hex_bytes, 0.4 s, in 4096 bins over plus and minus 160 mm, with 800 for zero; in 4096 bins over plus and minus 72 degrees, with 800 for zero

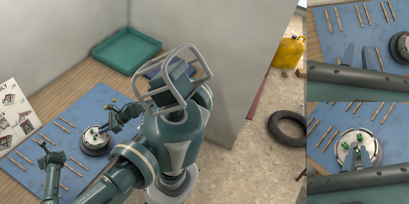R -143 1276 1016, -74 66 -9, -13 0 99, 15. L -344 1236 811, -32 75 58, 87 -1 49, 21. Base. Camera 2233, 7 72 69, 100 -9 0

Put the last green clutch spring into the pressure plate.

7DF804820800800800E3B800800800800800800D02800800800
